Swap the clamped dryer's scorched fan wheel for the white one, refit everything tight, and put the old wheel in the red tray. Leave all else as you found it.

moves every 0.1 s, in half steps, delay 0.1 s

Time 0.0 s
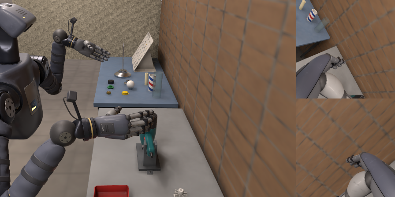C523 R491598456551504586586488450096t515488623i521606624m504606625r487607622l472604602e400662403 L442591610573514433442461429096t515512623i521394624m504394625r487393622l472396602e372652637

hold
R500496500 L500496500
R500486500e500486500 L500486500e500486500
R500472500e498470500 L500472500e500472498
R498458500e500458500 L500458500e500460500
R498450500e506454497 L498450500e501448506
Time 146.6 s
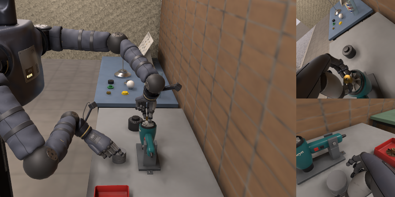C523 R472671511545577545571500429057t515497625i515596625m506544575r490540566l478539559e427628428 L505642534500600500527500404018t515469624i524436625m506436625r490460566l479461560e468570571

R511522513e501506516 L498500500500512500500t500499500i500499500m500499500
R505512508 L498500500500528500500t501486496i499504498m500504498r500500499l500500499
R502504502 L500500500500548500500t503473490i498511496m500510495r500500497l500500497
R500500500 L500500502500572500500t504466484i498516494m500515493e498470528
L500498502500592500500t503468485r500500497l501500497
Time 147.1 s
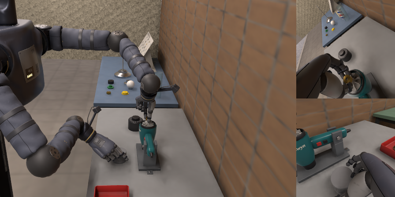C523 R475675513545577546571500429057t515497625i515596625m506543574r490540566l478539559e427629431 L504642534500600500500500400013t516467624i523438625m506439624r490460564l479460558e467567575

L502498502500602500500r500500497
L502498502500606500500l501499498e487464563
L502498502500606500500r500500497l500499498
L502498500500604498500e478468572
L502498500500604498500r500499497l500500498
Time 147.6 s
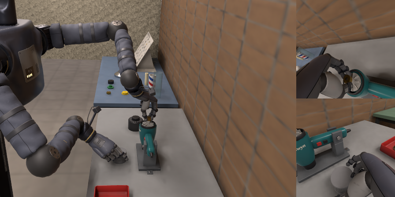C523 R475674513545577546571500430057t515497625i515596625m506543575r490540566l478539559e427629431 L504642534499600501419500441012t516467624i524440624m507439624r490460560l479460554e464558591

L502500500498604500500e467482583
L502500500498604500500m498515493r500499498l500499498
L502500500500604500500e465484565
L502500498500596500500
L500500498500588502500t504469486r500499499e483464515
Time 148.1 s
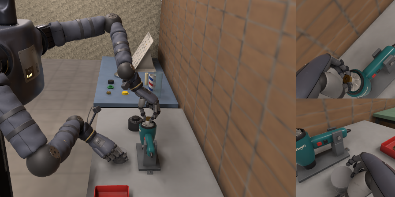C523 R475674513545577545571500429057t515497625i515596625m506543575r490540566l478539559e427629431 L504642535500600501405499532012t515466623i524439624m506439624r490459557l478459552e455554609

L500500498498574500500
L502500496498556500500e497474492
L502498496500544500500r500498499e499490494
L502498496500532500500
hold
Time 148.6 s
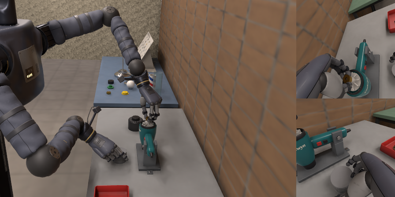C523 R475675513545577545571500429057t515497625i515596625m506543575r490540566l478539559e428629431 L504642535500600501437499577011t515466623i524440624m506440624r490457556l478458551e454548608

L500498496498504500500
hold
hold
L499500494502516500500e498530518
L499500494502534500500
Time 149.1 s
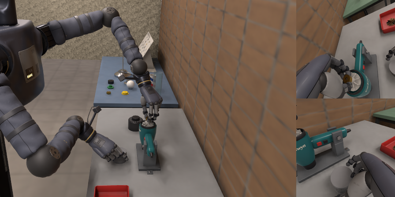C523 R475674513545577545571500429057t515497625i515596625m506543575r490540566l478539559e428629431 L504642535500600500441500580011t515466624i524440624m506440624r490457556l478458551e454551610

L500498496500542500500
L500498496500552500500
L500500496500564502500
L500498496498572502500
L498498496498584502500
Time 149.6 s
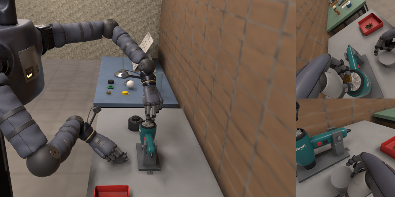C523 R475675513545577545571500429057t515497625i515596625m506543575r490540566l478539559e427629431 L505642535500600501483499599011t515466624i524440624m506440624r490457556l478458551e454569613

L498498496500600500500e533540439
L498498496500612500500
L496498496500616502500e545520394
L494500497500616502500i496517493m500511494
L492498499502616502500e532506381
